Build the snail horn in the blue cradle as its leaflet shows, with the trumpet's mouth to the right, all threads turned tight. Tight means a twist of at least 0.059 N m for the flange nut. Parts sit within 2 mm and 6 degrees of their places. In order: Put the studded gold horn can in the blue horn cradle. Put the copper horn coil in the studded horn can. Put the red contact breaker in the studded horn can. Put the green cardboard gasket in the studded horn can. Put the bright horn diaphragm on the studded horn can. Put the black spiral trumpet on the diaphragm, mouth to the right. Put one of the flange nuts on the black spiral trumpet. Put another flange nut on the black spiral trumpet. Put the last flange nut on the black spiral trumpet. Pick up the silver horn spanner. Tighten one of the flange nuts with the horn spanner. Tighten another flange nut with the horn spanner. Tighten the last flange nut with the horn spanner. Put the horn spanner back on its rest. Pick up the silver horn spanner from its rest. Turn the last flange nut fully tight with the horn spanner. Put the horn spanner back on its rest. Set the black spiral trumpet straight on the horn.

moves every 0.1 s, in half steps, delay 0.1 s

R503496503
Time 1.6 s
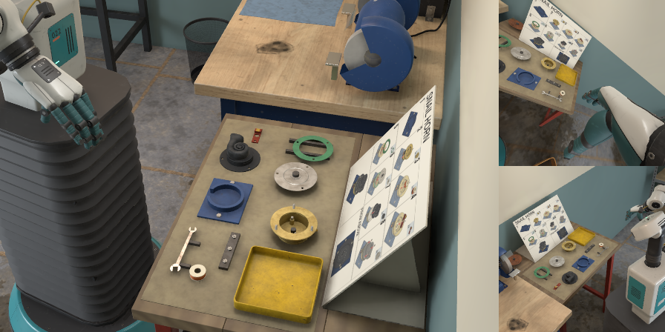C541 R419672476500600500589500454096t515488623i521606624m504606625r487607622l472604602e319630473

Rm500498500
Ri498500500m500481499r500489501l500498501
Ri496500500m500456485r500458494l502476507
Ri495500500m502445462r502437467l506446496
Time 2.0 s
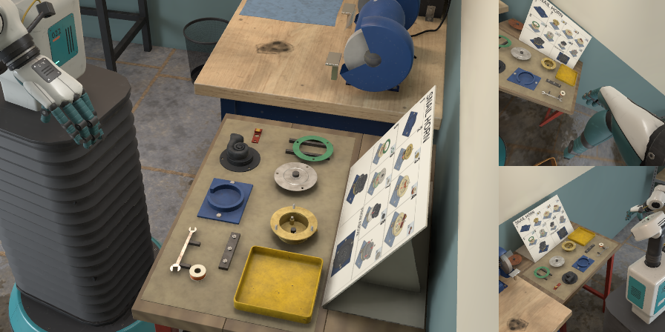C541 R419672476500600500589500454096t515488623i520606624m504593625r487599622l472602603e319629473

Rm502460457r503450448l507440468
Ri498500500m502483470l505463455
Rl501489465
Rm500499494l500500486
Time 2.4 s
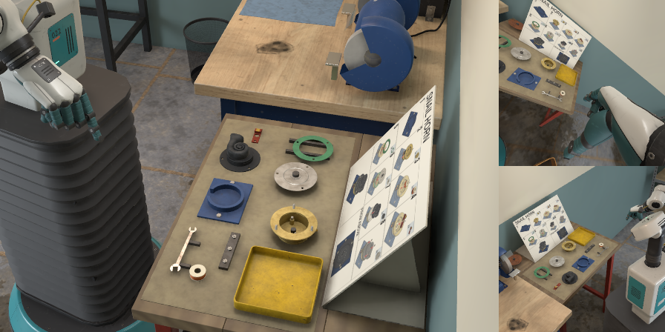C541 R419672476500600500589500454071t515488623i516605624m506544580r490539572l479538570e319629473

Rm500500495r500501495l500501494
B499501505
Rr500500498 B498504519
Rr500500499 B495508537
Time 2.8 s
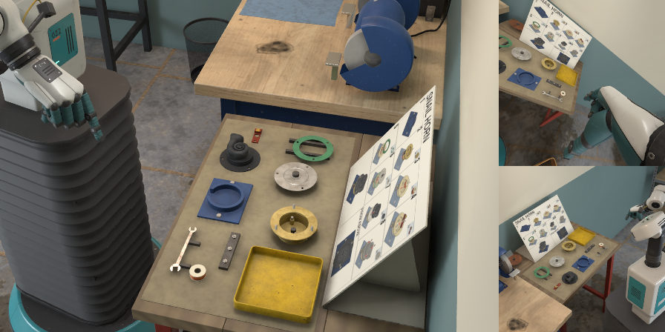C541 R419672477500600500589500455072t515488623i515605624m506543574r490540567l479539560e320629473

B493511554
B492513564
B492513567
B492512562
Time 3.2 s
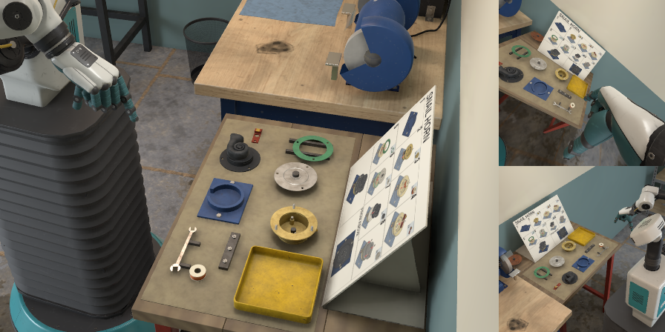C541 R434672490500600500595500469072t515488623i515606624m506543574r490540566l479539560e334629471

B493510553
B495507537
B498504519
hold
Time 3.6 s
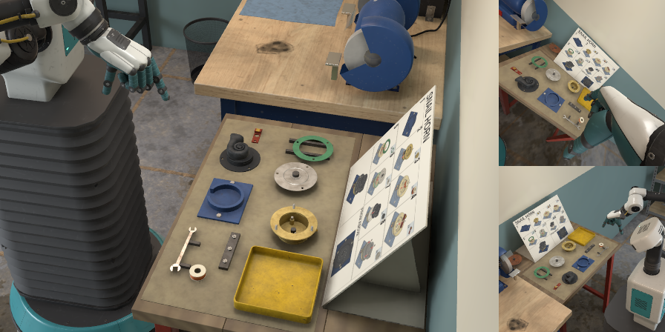C541 R445672503500600500598500483072t515488623i515606624m506543574r490540566l479539560e350630471

hold
R501498503
hold
hold
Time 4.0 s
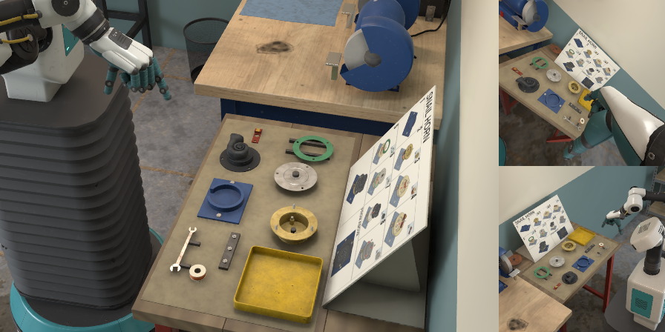C541 R445672503500600500598500483072t515488623i515606624m506543574r490540566l479539560e351630471

hold
hold
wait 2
R503496503
R507496503501500496500
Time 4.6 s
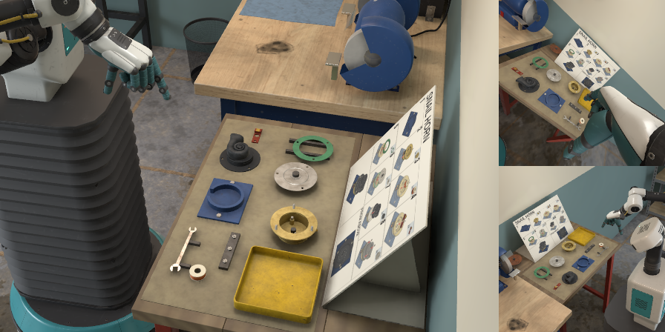C541 R445672503500600500598500483072t515488623i515606624m506543574r490540566l479539560e351630471

R514494502500500494500
R522492500502500490500
R527490498501500487500
R532490496504498484500
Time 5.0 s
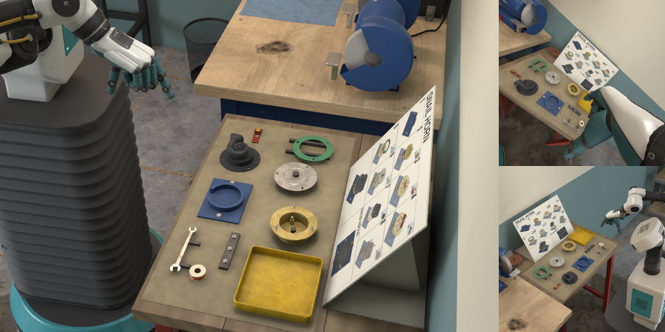C541 R447672503503600501598497483072t515488623i515606624m506543574r490540566l479539560e351630471

R536488495503498482500
R542486493505498478500
R546484493505500476500
R552482493507498473500
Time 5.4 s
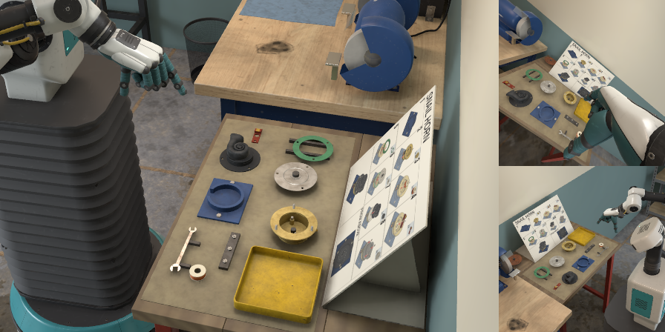C541 R453670502514599503598486484072t515488623i515606624m506543574r490540566l479539560e352634468

R555478492506498470500
R558476491506498468500
R559472487507498466500
R561470488508498464500
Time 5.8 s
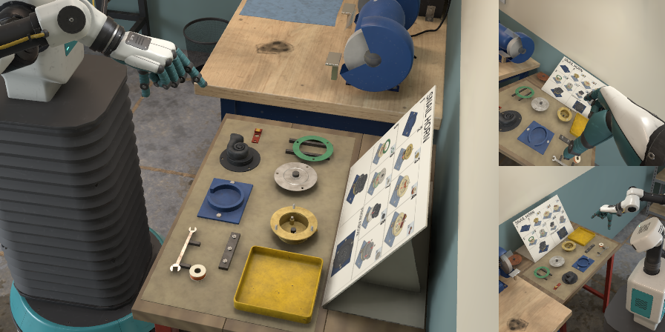C541 R466666499535593509593467484072t515488623i515606624m506543574r490540566l479539560e356641464

R562468486509496461500
R560468485508496458500
R558466485509496456500e529580475
R559464483509496456500e523562486
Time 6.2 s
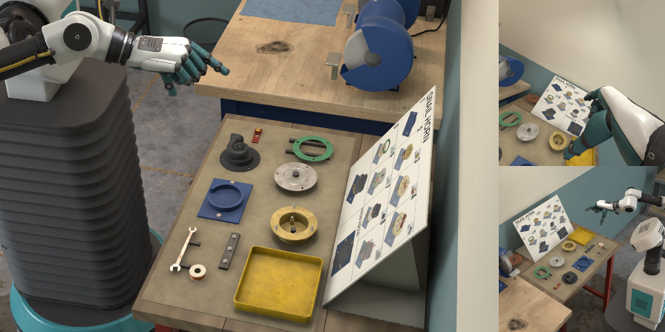C541 R476661496554583514584448483072t515488623i515606624m506543574r490540566l479539560e359650461

R554464483509496456500
R549466485510494454500
R545470484509494452500
R539472483506492453500
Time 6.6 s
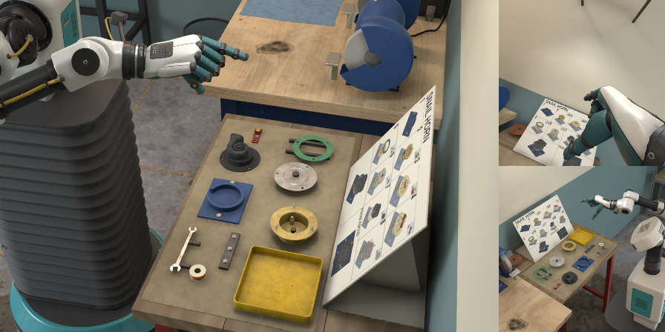C541 R487655493575563521566427482072t515488623i515606624m506543574r490540566l479539560e364661459

R534478486506492453500
R529484486506490453500
R522494489504490452500
R514502493502488453500
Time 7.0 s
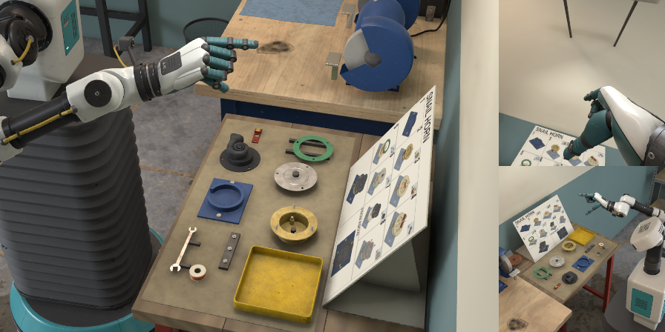C541 R494650489589537528542411481072t515488623i515606624m506543574r490540566l479539560e369675458

R508510497501488455500
R502520505500486457500
R496524511502482458500
R488522514504478458500
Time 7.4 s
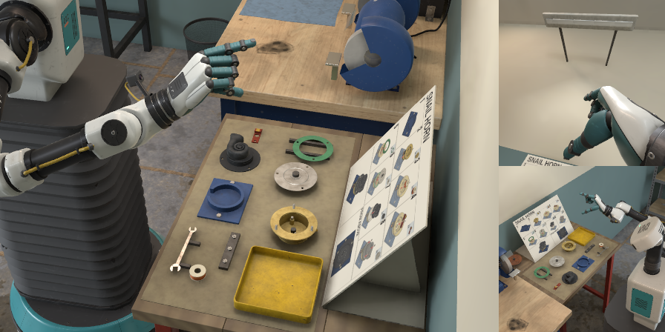C541 R496652489593506537513402483072t515488623i515606624m506543574r490540566l479539560e376695463

R479508515511472457500
R468490511520466456500
R457470506528458453500
R445454497533452451500
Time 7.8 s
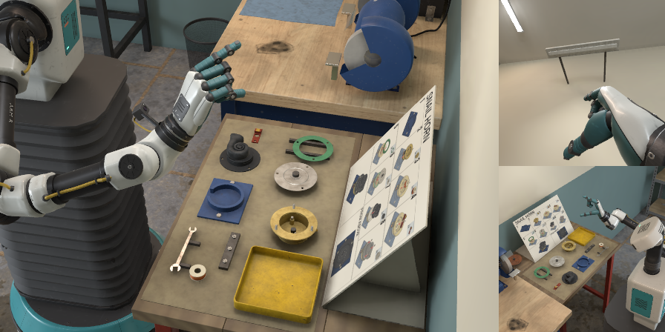C541 R492652491584481550492403476072t515488623i515606624m506543574r490540566l479539560e380705467

R435446489536446448500
R428446482535442445500
R423456477532440442500
R421470477527442438500
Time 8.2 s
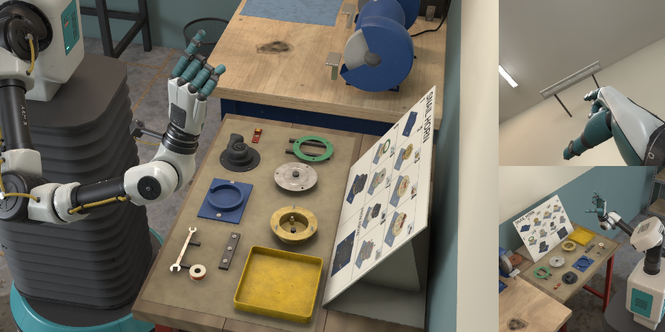C541 R479643489552445565474417450072t515488623i515606624m506543574r490540566l479539560e391713474

R422486475524440434500
R425502472519438432500
R435516467516432433500
R450526458512430438500
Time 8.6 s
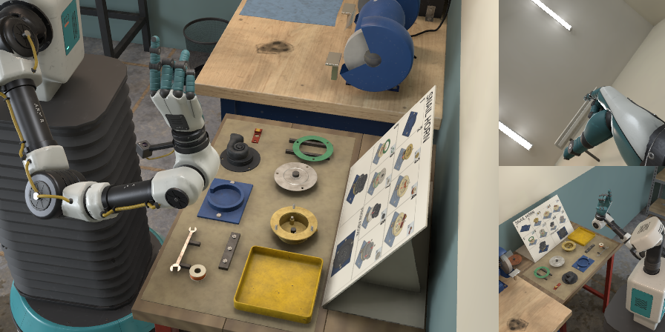C541 R463639484498424564469439427072t515488623i515606624m506543574r490540566l479539560e404717482

R467530452511428446500
R483530446508430454500
R495532442506430459500
R505532439502434462500
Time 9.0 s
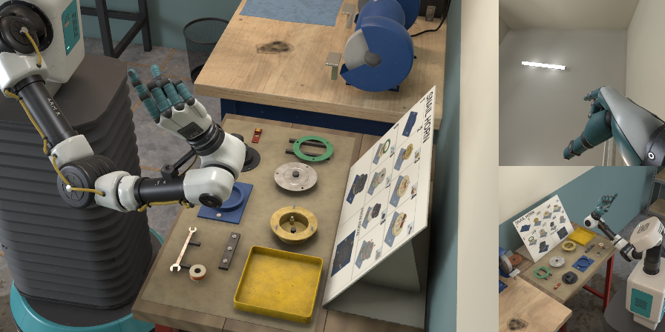C541 R454646474445430545487454412072t515488623i515606624m506543574r490540566l479539560e417717491

R513536441500436461500
R518540445501438460500
R523546449500440457500
R527550455499444454500
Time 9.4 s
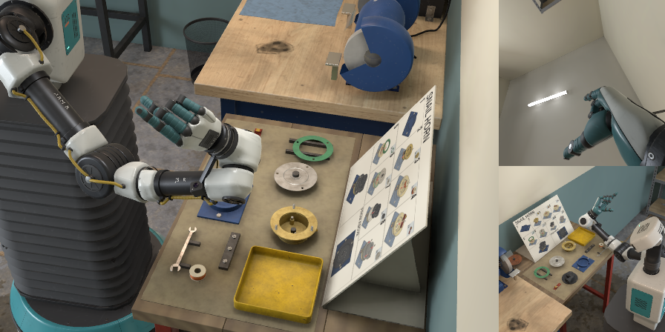C541 R456654461417447515512455412072t515488623i515606624m506543574r490540566l479539560e425715497

R531552461499450450500
R534554469499454448500
R536554474499458448500
R541556480498462445500
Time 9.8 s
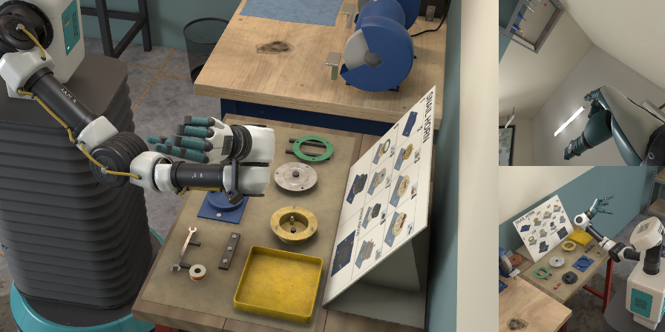C541 R461665452404475485526448418072t515488623i515606624m506543574r490540566l479539560e432712503

R541556484499466444500
R543556489502470442500
R544558492504474441500
R543558494507480440500
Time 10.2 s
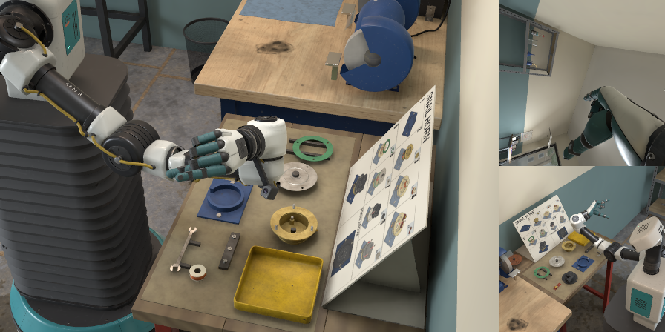C541 R469678447407509463524439424072t515488623i515606624m506543574r490540566l479539560e437709508

R543558496509484439500
R545558496513488436500
R545556501517492436500
R545554507520496439500
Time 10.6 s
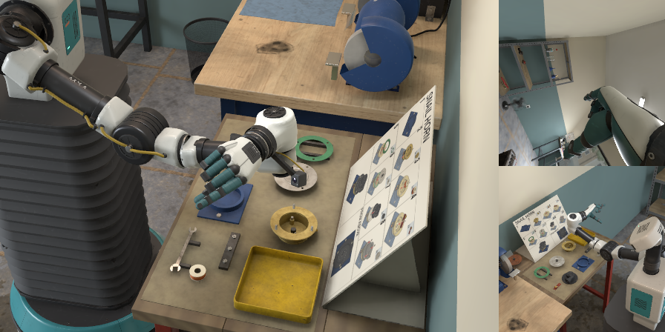C541 R480693445426550456505438422072t515488623i515606624m506543574r490540566l479539560e443703513

R544552514521500442500
R545550518521504444500
R545544522521506448500
R543540528522508451500
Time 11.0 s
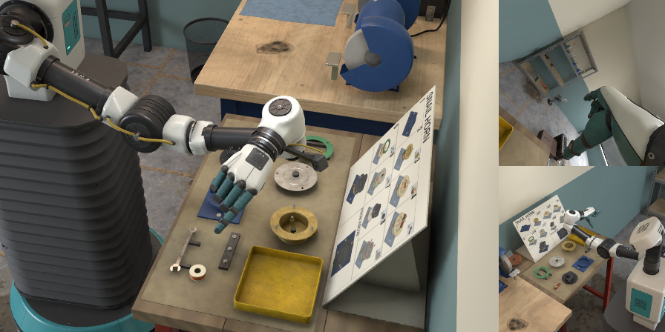C541 R490705448450579465483452414072t515488623i515606624m506543574r490540566l479539560e446697516

R540536534522512455500
R539532537521514459500
R536528538521514463500
R536524540521514465500
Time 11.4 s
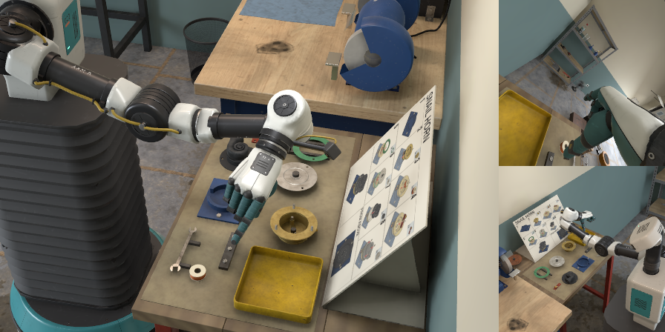C541 R498713453470593479467469411072t515488623i515606624m506543574r490540566l479539560e448693518

R531520541522516468500
R529516540520516471500
R527514539519516475500
R525512540517516479500
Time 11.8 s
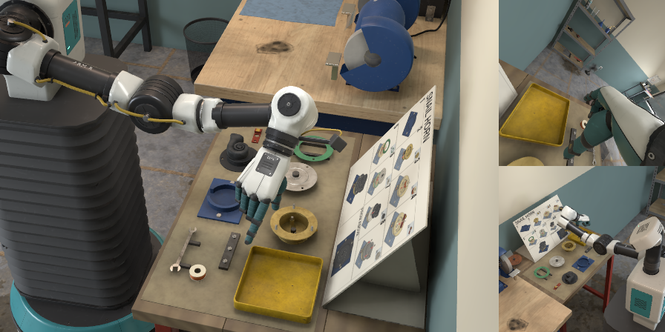C541 R505718461490599494453490412072t515488623i515606624m506543574r490540566l479539560e450689519

R523508539516516481500
R519506538515514484500
R516506535514512486500
R513502531513512488500
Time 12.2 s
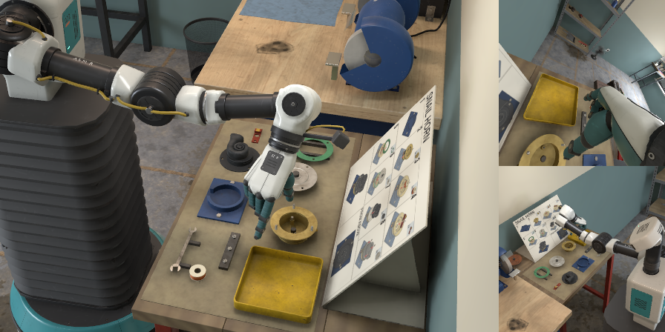C541 R511721468502600505444505417072t515488623i515606624m506543574r490540566l479539560e451685521

R510502528513510490500
R509500525510510491500
R508500523507508492500
R505498519507506494500
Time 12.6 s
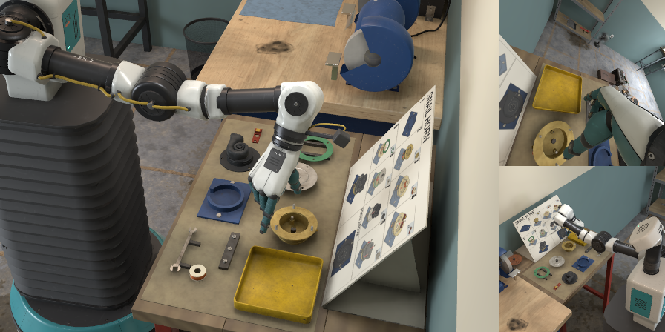C541 R514722474510599512439516422072t515488623i515606624m506543574r490540566l479539560e452683522

R503498514506504496500
R500496511
R500496506
hold
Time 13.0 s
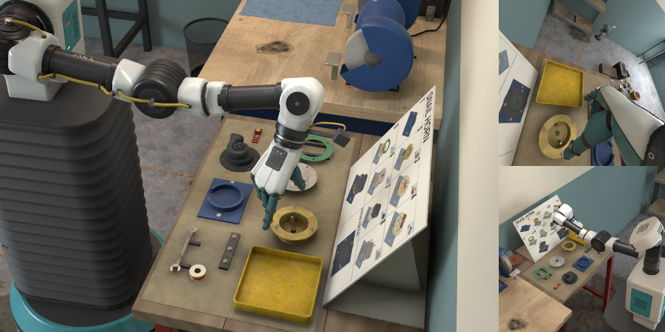C541 R515722476513598516437520425072t515488623i515606624m506543574r490540566l479539560e452682522

hold
hold
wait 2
R494494504
R493492506
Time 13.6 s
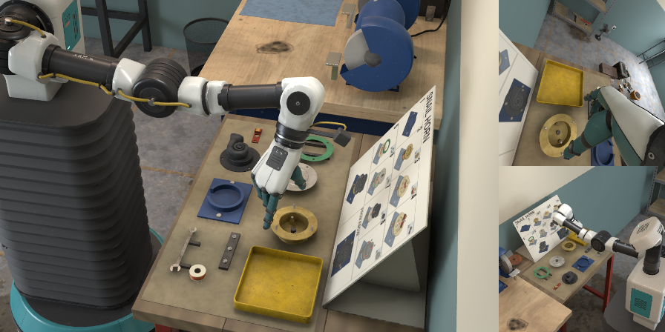C541 R515722477513598516437521425072t515488623i515606624m506543574r490540566l479539560e453682522

R493494506
hold
hold
hold
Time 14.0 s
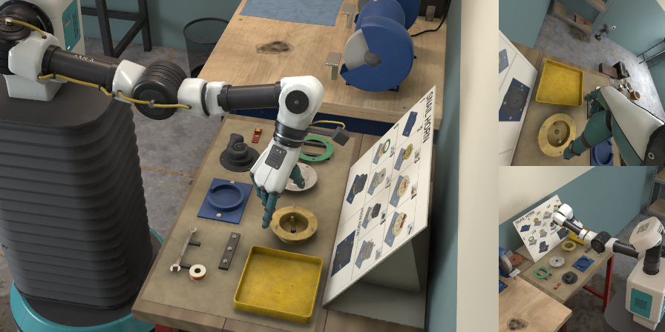C541 R515722477513598516437520425072t515488623i515606624m506543574r490540566l479539560e452683522

R496542500501502498500t500503501i500497501
R496582499t500512501i500489501
R496580499i500489501
R498532499500502500500t500512500i500487500
Rt500511500i500487500
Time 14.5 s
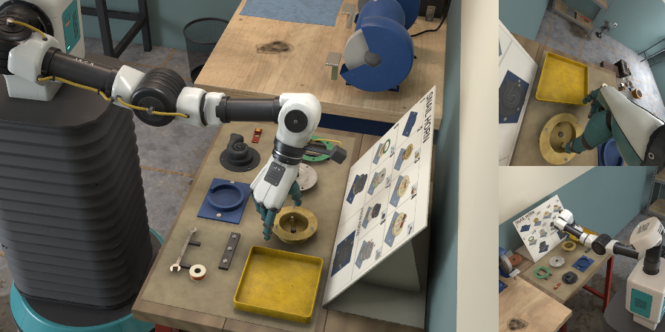C541 R515734476514598516436521426054t515499624i515594625m506543574r490540566l479539560e451687522

Rt500513500i500487500
Rt500513500i500487500
Rt500511500i500488500
R497498503t500510500i500495500
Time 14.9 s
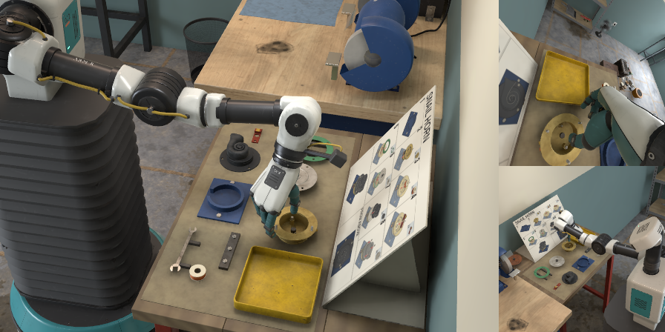C541 R515734476514598516436521426031t515514624i515577625m506543574r490540566l479539560e451687522

Rt500507500i500496500
Rt500506499i500491499m500500499r500500499l500500499
Rt500502500i500497500m500501500r500501500l501500500
Rt501512498i501489498m500500499r500500499l500500499
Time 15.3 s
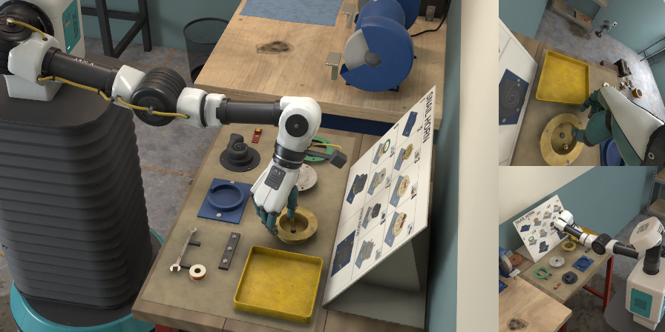C541 R515734476514598516436521426018t515523624i516569625m506543574r490540566l478539559e451687522

Rt500499500i500503500m500500501r500500501l500500501
hold
Ri499506501
hold
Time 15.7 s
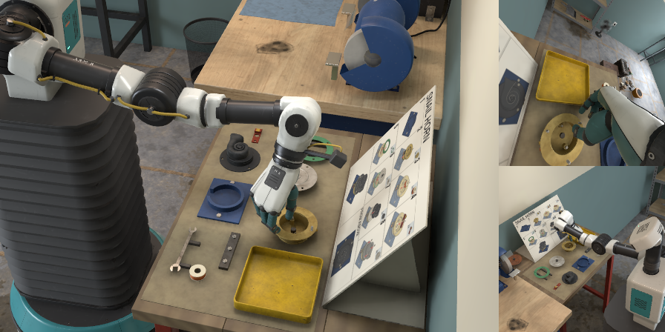C541 R515734476514598516436521426017t515524624i516570625m506543574r490540567l479539560e451687522

Rr500500499
Rl500500499
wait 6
R497510503
R497526501498498499500
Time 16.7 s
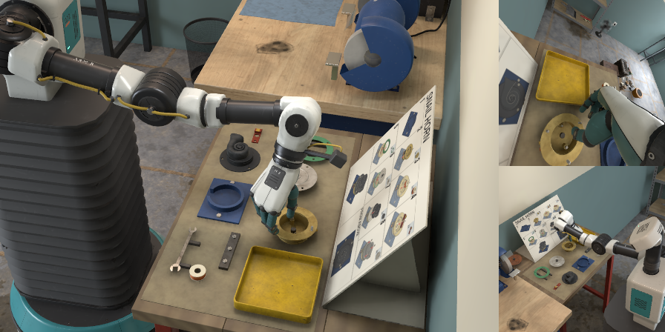C541 R515734476514598516436521426019t515523624i515571625m506543574r490540566l478539559e451687522

R497538503
R497536503
R497530503
R497522503
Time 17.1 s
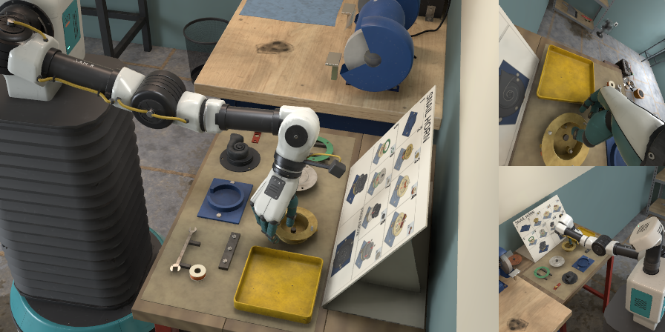C541 R515741476514598516437521426019t515523624i515571625m506543574r490540566l478539559e451689522

R497512503
hold
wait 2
Rt500504500i500496500
hold
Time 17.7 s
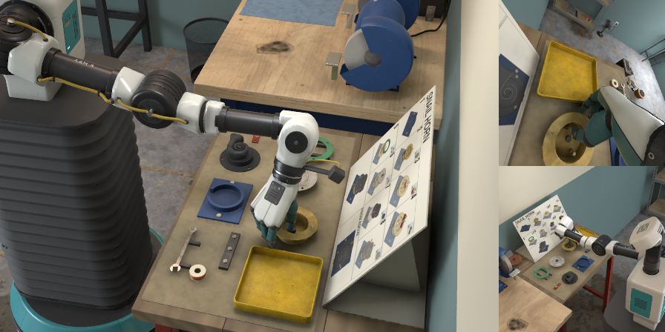C541 R515744476514598516437521426019t515523624i515571625m506543574r490540566l478539559e451689522

Ri500496500
Rt500503500i500496500
Rt500503500i500496500
Ri500495500
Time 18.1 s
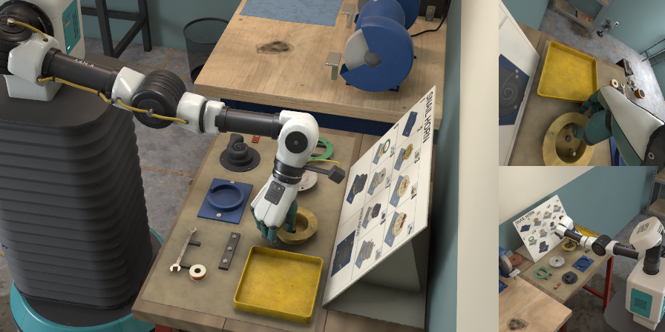C541 R515744476514598516437521426013t515527624i516567625m506543574r490540566l478539559e451689522

Rt500503500i500495500
Rt500503500i500495500
Rt499503500i500495500
Rt500501500i501495500
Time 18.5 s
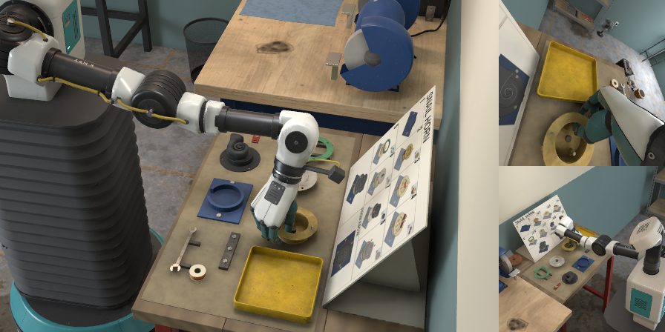C541 R515744476514598516437521426007t515530624i516561626m506543574r490540566l478539559e451689522

Rt500498500i501495500
hold
Rt501508498i501492497m500500499
Rt501518495i502485493m500500497r500500497l501500497
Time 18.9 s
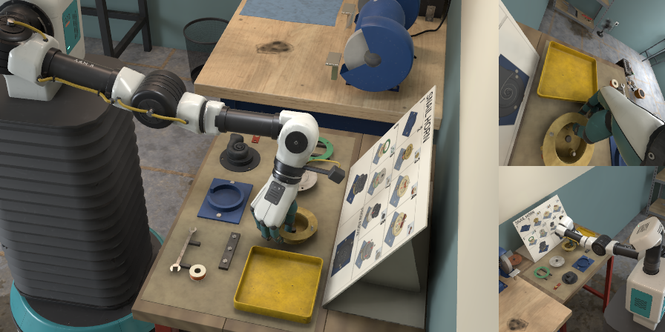C541 R515744476514598516437521426006t515529624i516556626m506543574r490540566l478539559e451689522

Rt502524492i503480490
Ri503485493m500500497r500500497
Rm500500497r500500497l501501498
R498496506m500500497l501501498
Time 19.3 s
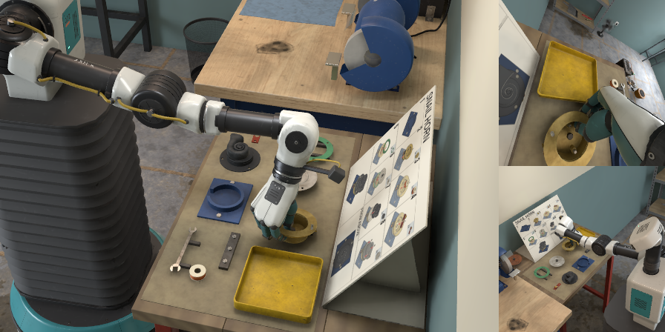C541 R515744476514598516437521426000t515536623i519548622m506543571r490540563l479539557e451689522

R500496506t503518493m500500497r500500497l500500498e502494501
R501496509m500500497r500500497l500500498e504494501
R499498508e504494501
R501496509m500500497r500501498l500501498e504486501
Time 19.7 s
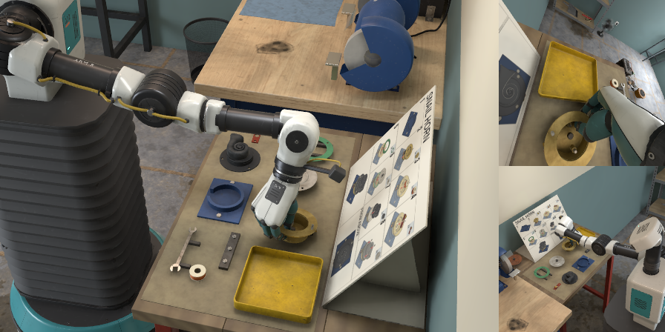C541 R516744477514598516437521426000t514536623i517549623m506544567r491540559l479540554e452688523

R499496508e504486501
Re502490501
R496492505t504518493m500501498r499501499l500501499
R496482505
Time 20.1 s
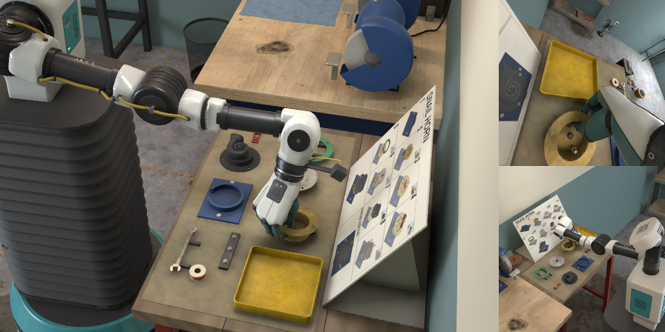C541 R516744478514598516437521426000t514536623i517549623m506544565r491541558l479541552e452687523

R495472502503500497500
R494462500511500489500i502488495r500501499
R493458497518500483500
R492456499523500481500
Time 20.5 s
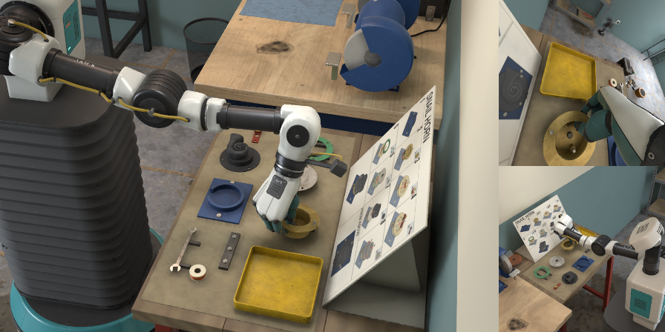C541 R516739478518596520437526427000t515536623i517549623m506545563r490542556l478542551e450693521

R494462500519500484500
R496476500
R497490503503498497500
hold
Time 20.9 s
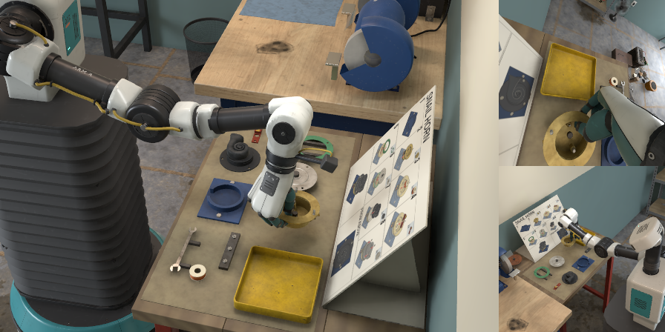C541 R516734478525592529440539430000t515536623i517549623m506545563r490542556l478542551e448695519

hold
R494484504500474500500
R489474506500446500500
R485466509501426498500
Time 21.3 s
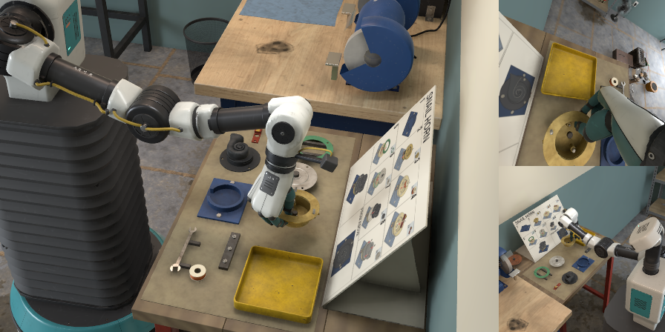C541 R516734478524592531444539427000t515536623i517549623m506545563r490542556l478542551e448696519

R485464509501424498500
R485466509500426500500
R487466510500424500500
R487468512500424500500
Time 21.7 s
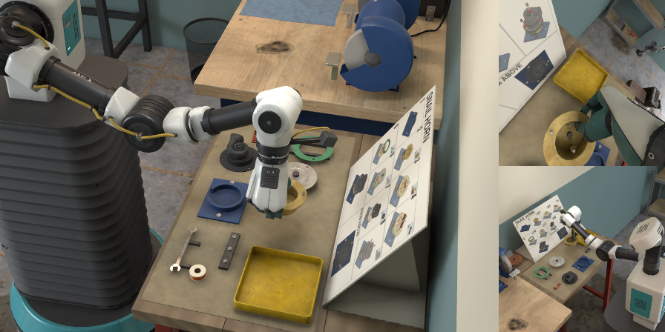C541 R512727479505592539489539409000t515536623i517549623m506545563r490542556l478542551e445702518

R487468512500424500500
R487470512500424500500
R488470513500430500500t505519493i502489495r500501499
R490478509500452500500
